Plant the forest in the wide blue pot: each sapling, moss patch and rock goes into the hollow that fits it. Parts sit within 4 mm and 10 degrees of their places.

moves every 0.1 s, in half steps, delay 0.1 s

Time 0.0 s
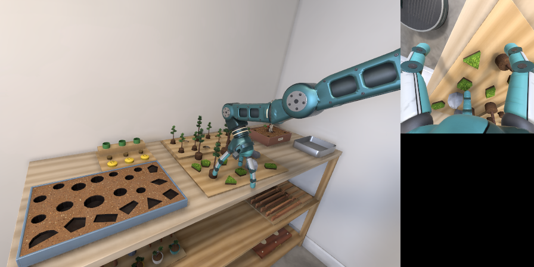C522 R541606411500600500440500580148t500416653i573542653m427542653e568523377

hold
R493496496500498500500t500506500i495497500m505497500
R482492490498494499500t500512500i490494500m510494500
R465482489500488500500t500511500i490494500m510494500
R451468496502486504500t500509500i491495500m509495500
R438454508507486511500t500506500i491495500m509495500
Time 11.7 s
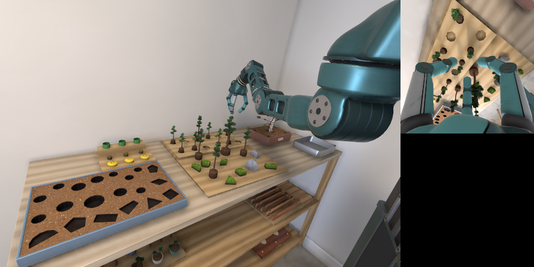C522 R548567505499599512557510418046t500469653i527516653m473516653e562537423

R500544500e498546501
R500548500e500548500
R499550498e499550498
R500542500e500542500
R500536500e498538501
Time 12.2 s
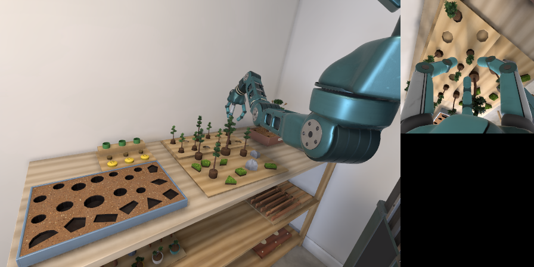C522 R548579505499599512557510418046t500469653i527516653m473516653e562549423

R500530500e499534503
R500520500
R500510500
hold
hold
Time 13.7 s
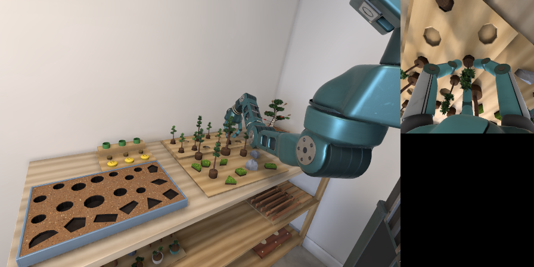C522 R548604503499599512556510418024t500481653i518510653m482511653e562570420

R500508500t500501500i499499500m501499500
Rt500505499i496498499m504498499
Rt500506499i494497498m506497498
Rt500502501i498499501m502499501
Rt500502501i498499501m502499501
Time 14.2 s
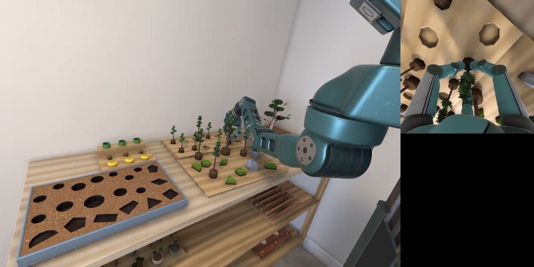C522 R548607503500599513556511418011t500487651i512507651m488507651e562572419

Rt500502501i499500502m501500502
Rt500504501i497498501m503498501
Rt500504500i496498500m504498500
Rt500505500i496497500m504497500
Rt500501499i498499499m502499499
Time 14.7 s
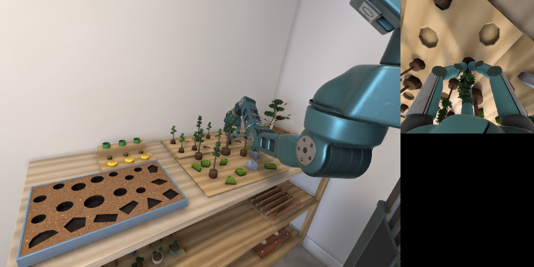C522 R548607503500599512556511418003t500491653i509505653m491505653e562571419

Rt500504497i494497496m506497496
Rt500507495i490494493m510494493
Rt500509496i489493493m511493493
hold
hold
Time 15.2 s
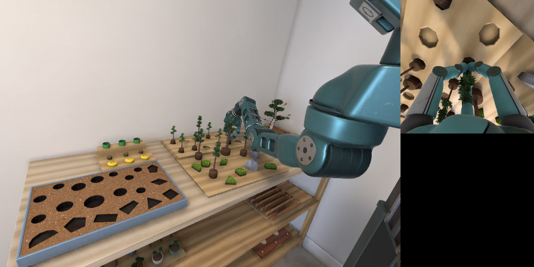C522 R548607503500599512556511418000t500493652i508504652m492504652e562571419

R500484500t500507496
R500466500
R492444502500498500500
R479430503500496500500
R454420503502490499500
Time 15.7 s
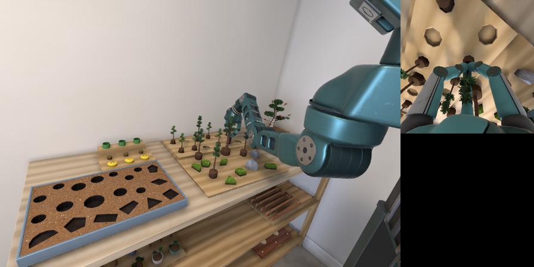C522 R548601504500599512556511418000t500493652i508504652m492504652e562568420

R431420500503484498500
R412428490503480498500
R403436479503478498500
R402450461501478497500
R406458447498478497500
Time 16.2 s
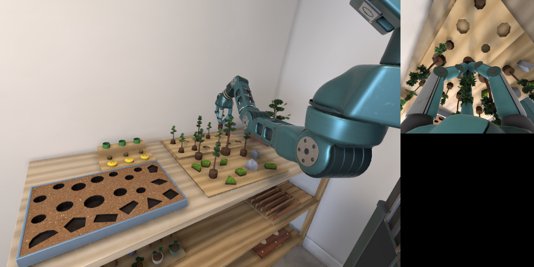C522 R530582502499599514567511427000t500493652i508504652m492504652e553555422

R409468432495480496500
R413476423495480496500
R416484419494480497500
R419486417494480497500
R420490414494480497500
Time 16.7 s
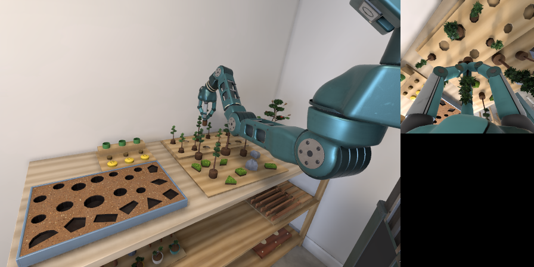C522 R507574486500599512580507440000t500493652i508504652m492504652e539557418

R421494412495482496500
R421498412495482496500
R421502412496480497500
R424504410496480497500
R426508409496482497500
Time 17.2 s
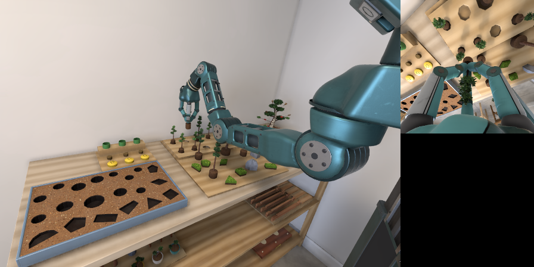C522 R486573463501600509589503454000t500493652i508504652m492504652e525562410

R426512409497482499500
R429516409497482499500
R430518408497482499500
R431518406497482499500
R431518406498480501500
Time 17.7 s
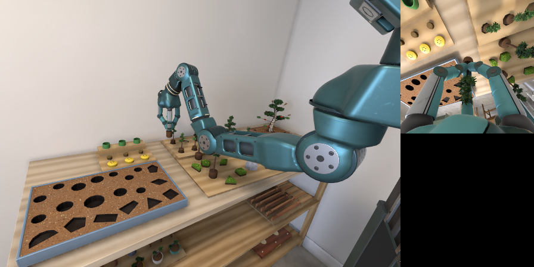C522 R467576440502600507595501470000t500493652i508504652m492504652e513568399

R431518406498480501500
R431520406498482501500
R431518406498482501500
R432518407498482501500
R431520406498482501500
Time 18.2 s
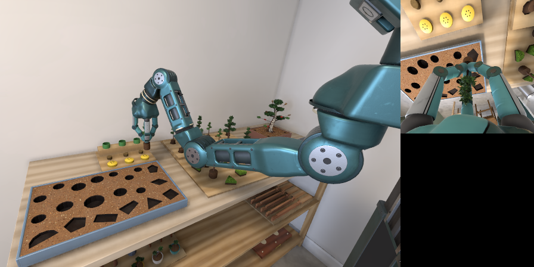C522 R449581416500600506599501486000t500493652i508504652m492504652e502573385

R433520405499482503500
R433520405499482503500
R433518405499482503500
R434518406499482503500
R434520406499480503500
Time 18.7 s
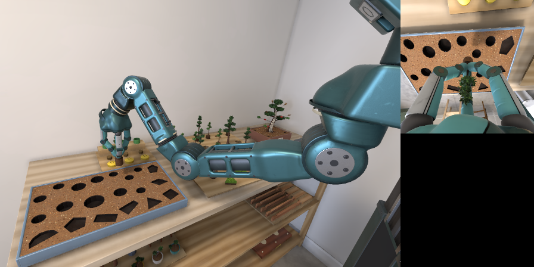C522 R431586392498600505600502502000t500493652i508504652m492504652e495574370

R435522404499480503500
R435520404499482503500
R436520403499482503500
R437520404500482504500
R439522408500482504500
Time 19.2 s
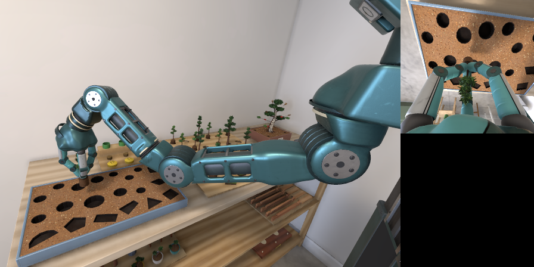C522 R414592368496600504598503518000t500493652i508504652m492504652e488569356

R444520417500484504500
R453518428499486503500
R464514444499490503500i488495494m511495494
R476510461500494504500i488495494m511495494
R489506481i488495493m511495493
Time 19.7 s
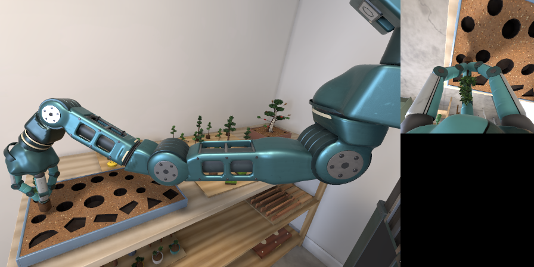C522 R401597348494600504595505531000t500493652i508504652m492504652e484560346

R497502495499498503500i488495493m511495494
Ri488495493m511495494
Ri489495493m511495493
Ri489495493m512495493
R500508500i489495493m512495493
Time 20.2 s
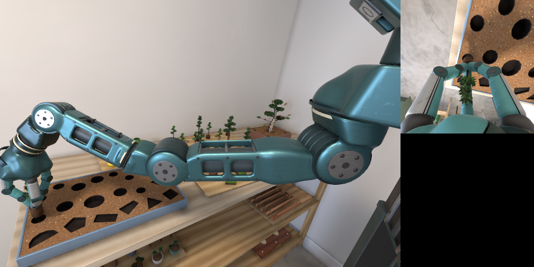C522 R399598345492600504594506533000t500493652i507504652m492504652e484559345

R501520497i488495494m511495494
R502530499i488495494m511495494
R502532499i488495494m511495494
R500526500i488495493m511495494
R500522500i488495493m511495494
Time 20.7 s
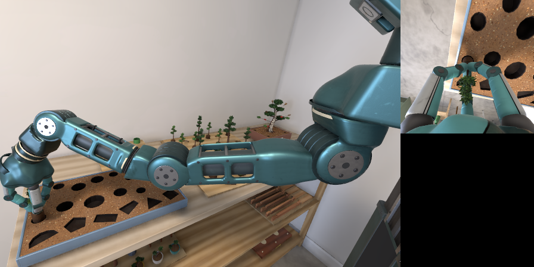C522 R399603345492600504594506533000t500493652i508504652m492504652e485562344

R500512500i488495493m511495494
Ri488495493m512495494
Ri488495493m512495493
Ri488495493m512495493
R500500500t500505497i491496495m509496495
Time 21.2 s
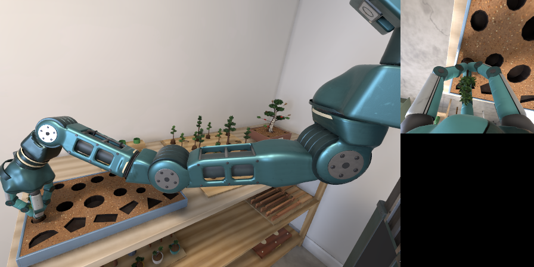C522 R399606345492600504594506533000t500493652i507504652m492504652e485564344

Rt500502499i497499498m503499498
R500502500t500499500i501500500m499500500
Rt500499500i501501500m499501500
Rt500498500i501501500m498501500
Rt500498500i502501500m498501500
Rt500494500i505503500m495503500
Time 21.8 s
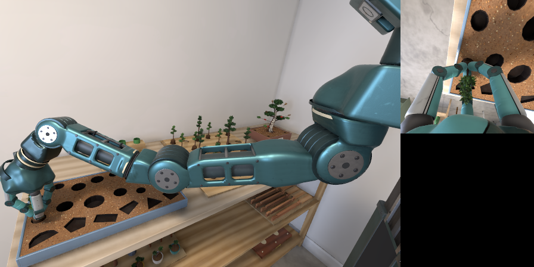C522 R399606345492600504594506533004t500491652i509505653m490506652e485564344

Rt500489500i509505500m491505500
Rt500484500i513508500m487508500
Rt500484500i514508500m486508500
R500498500t500489500
R500494500
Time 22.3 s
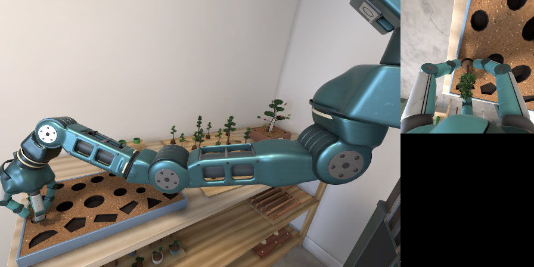C522 R399606345492600504594506533033t500475652i521512652m478513652e485564344

R500488500
R500482500t500499500
R500478500
R500470500
R500458500
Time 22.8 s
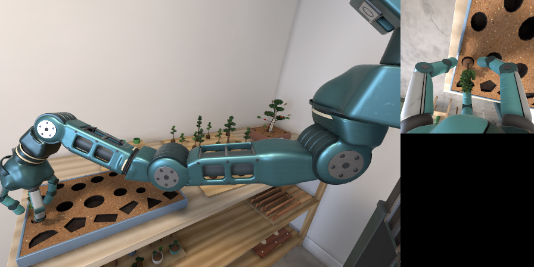C522 R399603345492600504594506533046t500469652i527516652m473516652e485562344

R500438500
R500420500
R502416503
R503422510501502497500
R509440525501506497500
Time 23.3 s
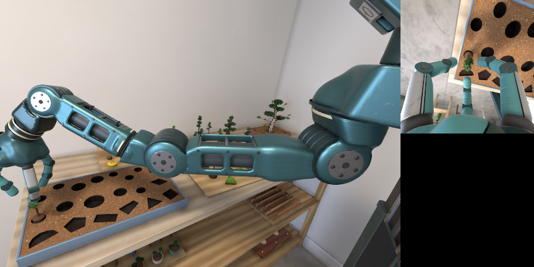C522 R399587345492600504594507533046t500469652i527516652m473516652e483552345

R515458542500508500500
R524478567500512500500
R533490587499516498500
R541496601499520498500
R544498604500522500500
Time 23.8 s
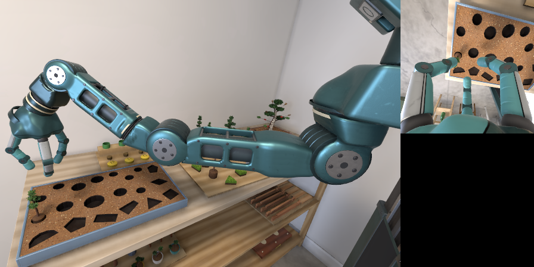C522 R404577358493600504597506525046t500469652i527516652m473516652e483551351

R544498604500522500500
R547500604500522500500
R547500604501520502500
R547502604501520502500
R547502604501522502500
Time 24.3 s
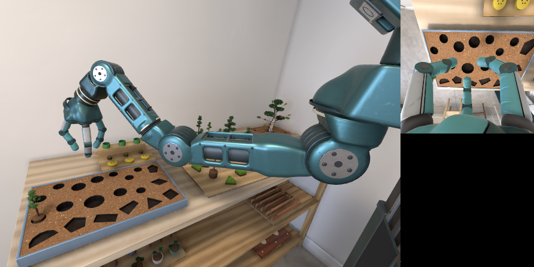C522 R416576385493600505600507506046t500469652i527516652m473516652e488559366

R549504603501522502500
R549504603501522502500
R549504603501520502500
R549504603501520502500
R550504601501522502500
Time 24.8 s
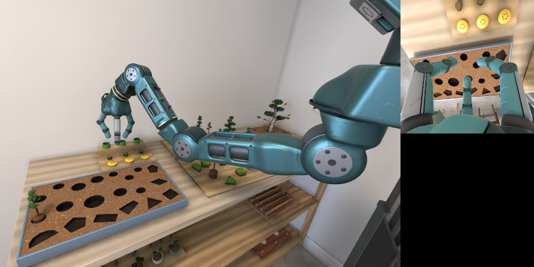C522 R429577411492599507599509487046t500469652i527516652m473516652e495563380

R551504602502522503500
R550504601502522503500
R551504602502522503500
R551504602502522503500
R551504602502520503500
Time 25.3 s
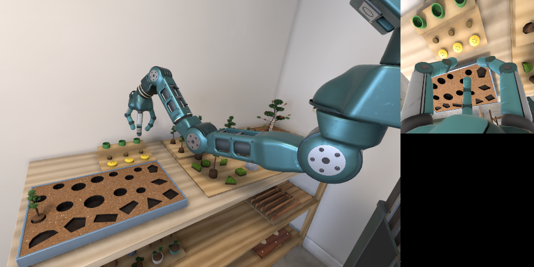C522 R442578437491599509594512468046t500469652i527516652m473516652e504563392

R551504602502520503500
R552504601505522504500
R554506600505522504500
R553510599503522505500
R551510600503522505500
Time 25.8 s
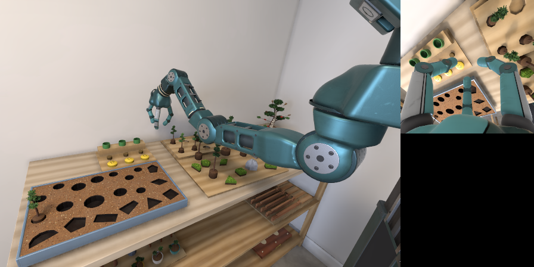C522 R455580463490599513586515451046t500469652i527516652m473516652e513558403

R547514593503520505500
R543516581505516504500
R533516564505514504500
R524512546505510504500
R515508526504506503500
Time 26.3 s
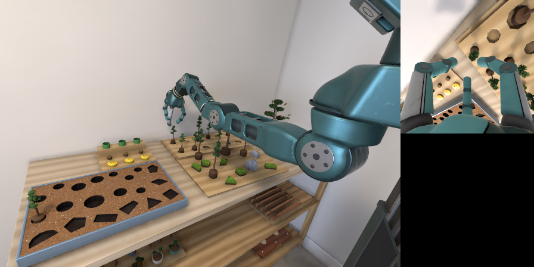C522 R467583485488598517576520439046t500469652i527516652m473516652e522548411

R506504510
hold
hold
hold
R500512496
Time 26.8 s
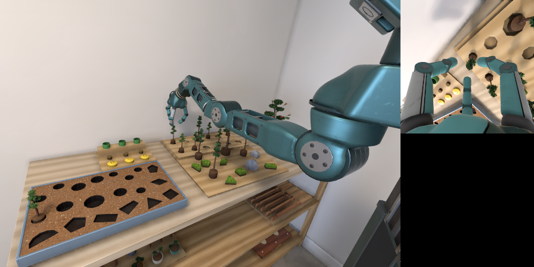C522 R469585488488597519575521437046t500469652i527516652m473516652e523547412

R501526490
R500548491
R500564496t500502500i498499500m502499500
R500574500t500508500i493496500m507496500
R500572500t500511500i490494500m510494500
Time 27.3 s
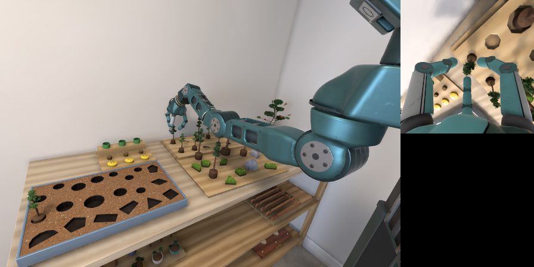C522 R469595487488597519575521437044t500470652i526515652m473515652e523556411

R500558500t500511500i490494500m510494500
R500540500t500503500i498499499m502499499
R500520500t500504499i494497498m506497498
Rt500501500i498499500m502499500
R500500500t500504501i497498501m503498501
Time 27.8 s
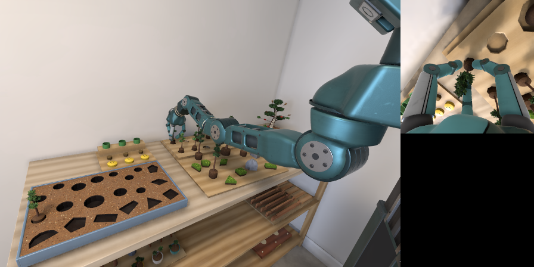C522 R469606487488597519575521437021t500481652i516510652m483510651e524562410

Rt500503501i497499501m502499501
Rt500504500i496498500m504498500
Rt500506500i495497500m504497500
Ri495497500m504498500
Rt500505500i496497500m504498500
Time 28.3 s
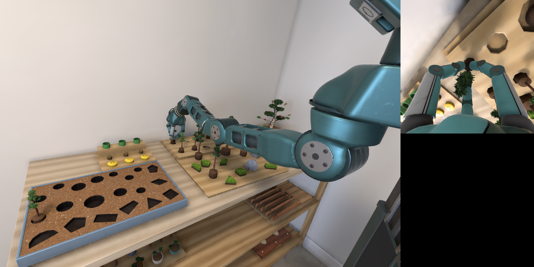C522 R469606487488597519575521437010t500487653i512507653m488507652e524562410

Rt500506500i495497500m504497500
Rt500506500i495497500m504497500
Rt500502499i498499499m501499499
Rt500503497i494496495m506497496
Rt500505496i489494493m510494494
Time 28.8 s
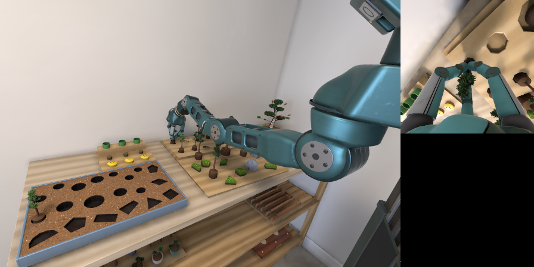C522 R469606487488597519575521437002t500493653i508505654m490506653e524562410

Rt500507496i488493493m512493493
hold
Ri489494493
Rt500505497
hold
R500498500
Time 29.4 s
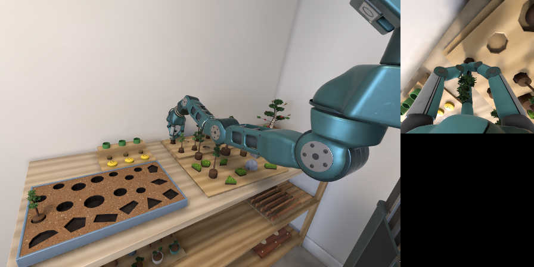C522 R469606487488597519575521437000t500495651i507504652m491505652e524562410

R500486500
R500470500
R498452497
R494446490499498498500
R484452475496492497500
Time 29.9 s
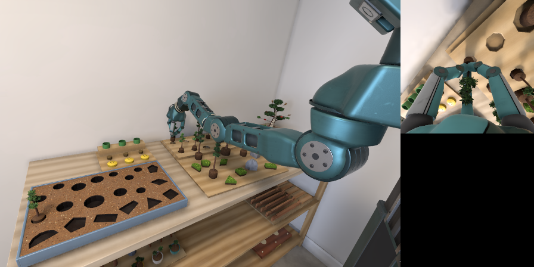C522 R469599487488597519575521437000t500495651i507504652m491505652e524561410

R474466457495488496500
R462480436495482496500
R453490421496478493500
R449494409496476493500
R446492404493476492500t500504498i489495493
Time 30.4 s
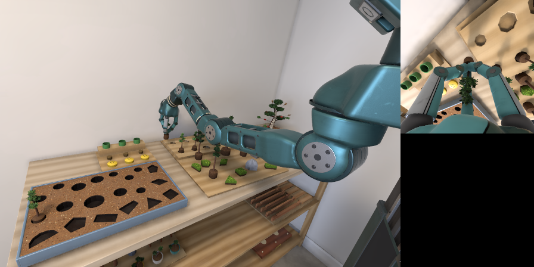C522 R460593473490598514584516448000t500495651i507504652m491505652e519562406

R447496401493474492500
R447498401494474494500
R449502400494474494500
R447500401494474494500
R447498401494474494500i489495494m512494493
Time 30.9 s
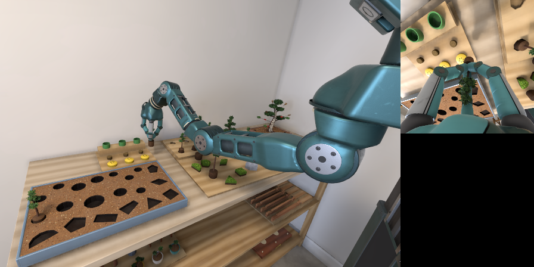C522 R447592447493599508594509467000t500495651i507504652m491505652e510567397

R449500400494474494500
R450500399494474494500
R450500399496474493500i489495494m512494493
R451502401497474495500i489495494m512494493
R453508405495476496500i489495494m512494493
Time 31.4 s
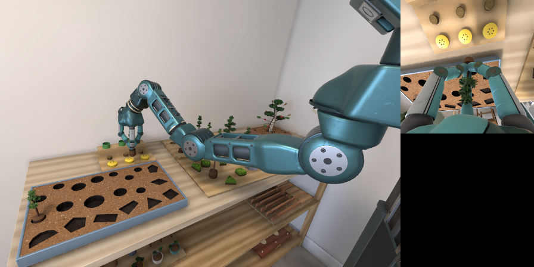C522 R433592422497600503599503490000t500495651i507504652m491505652e501567387

R459514415495478496500i489495493
R464516428496482497500t500503498i488495493m512494492
R475516447499486498500i488495493m513494492
R482514464499490498500i489495494m512494493
R492508482t500504498i489496494m512495493
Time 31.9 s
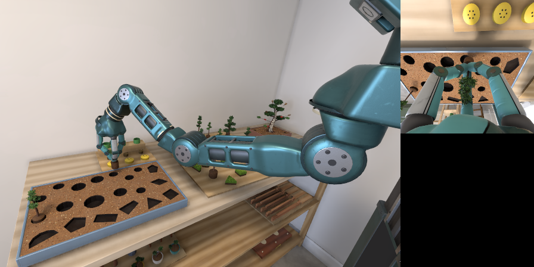C522 R424596403500600501600500506000t500494651i507504652m491505652e495566377

Ri489496494m512495493
Ri489496494m512495493
Ri489496494m512495493
R500502500i489496494m512495493
R499510498i489496494m512495493
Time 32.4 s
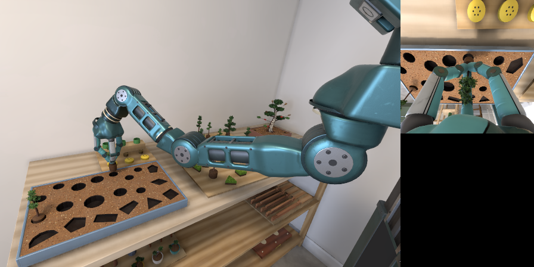C522 R424597402500600500600500507000t500495651i507504652m491505652e494566376

R499520498i489496494m512495493
R502528499i489496494m512495493
R502532499i489496494m512495493
R502528499i489496494m512495493
R502522499i489496494m513495493
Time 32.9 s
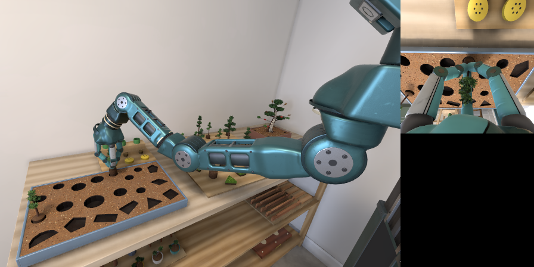C522 R424603401500600500600500507000t500495651i507504652m491505652e495570375

R500514500i489496494m513495493
Ri489496494m513495493
Ri489496494m513495493
Ri488496494m513495493
Rt500503499i491497496m510496495
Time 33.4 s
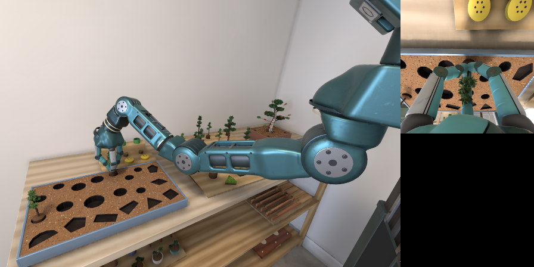C522 R424605401500600500600500507000t500495651i507504652m491505652e496571375

Rt500501500i497499499m503499499
R500502500t500499500i501500500m499500500
Rt500499500m499501500
Rt500498499i501501499m499501499
Rt500497499i502501499m498501499
